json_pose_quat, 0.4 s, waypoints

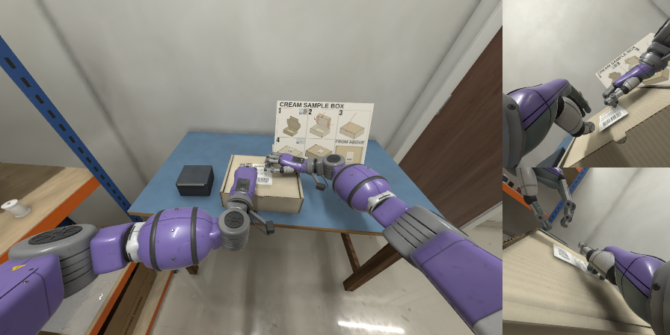R 651 -151 68, 31 50 -81, 42 70 58, 0, tips 65 95 80, 23 80 105, 5 86 111, -14 79 106. L 562 -51 135, 72 -14 -68, -66 17 -73, 19, tips 15 -30 125, 21 -64 125, 5 -63 125, -12 -64 121. Base. Head -6 41. Camera 166 -9 532, 75 -8 -65, -10 -99 0
{"right": {"position": [0.651, -0.151, 0.068], "rotation": [0.087, 0.255, 0.917, 0.294], "gripper": 0.000, "thumb": [0.065, 0.095, 0.080], "index": [0.023, 0.080, 0.105], "middle": [0.005, 0.086, 0.111], "ring": [-0.014, 0.079, 0.106]}, "left": {"position": [0.562, -0.051, 0.135], "rotation": [0.261, -0.568, 0.719, -0.305], "gripper": 0.019, "thumb": [0.015, -0.030, 0.125], "index": [0.021, -0.064, 0.125], "middle": [0.005, -0.063, 0.125], "ring": [-0.012, -0.064, 0.121]}, "base": [0.000, 0.000, 0.000], "head": [-0.105, 0.714]}

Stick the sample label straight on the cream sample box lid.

{"right": {"position": [0.653, -0.104, 0.064], "rotation": [0.101, 0.307, 0.902, 0.284], "middle": [0.005, 0.082, 0.112], "ring": [-0.013, 0.078, 0.106]}, "left": {"position": [0.563, 0.036, 0.168], "rotation": [0.260, -0.568, 0.719, -0.304], "gripper": 0.018, "thumb": [0.015, -0.030, 0.124]}, "head": [-0.102, 0.714]}
